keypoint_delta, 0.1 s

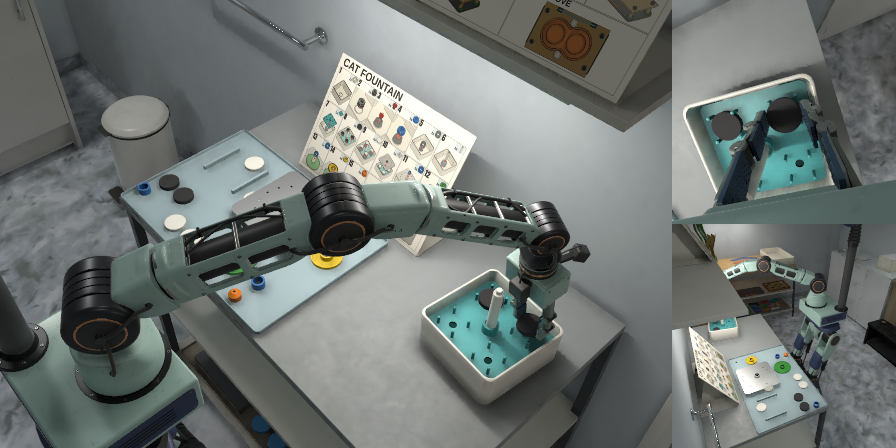R 360 1093 804, 14 98 10, 57 0 -82, 47. Base. Camera 1205, -1 72 69, 100 1 0

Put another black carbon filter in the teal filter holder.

R500501500505500493495500507 B500500500
